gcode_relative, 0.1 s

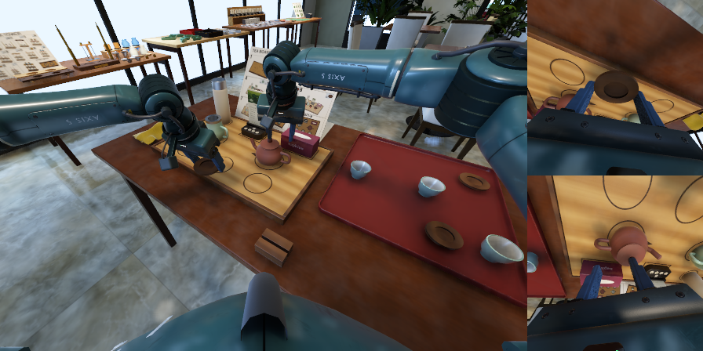R 600 -47 882, 31 -6 -95, 17 98 0, 50. L 512 148 853, 32 -13 -94, 38 92 0, 70. Base. Head 0 43. Camera 112 0 1179, 73 0 -68, 0 -100 0

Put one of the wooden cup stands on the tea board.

T1 G91 G1 X-12.2 Y-18.6 Z-4.6 A0.3 B1.1 C-3.5 S57.0
T2 G91 G1 X17.9 Y12.6 Z-0.5 A-0.1 B0.0 C2.9 S60.5
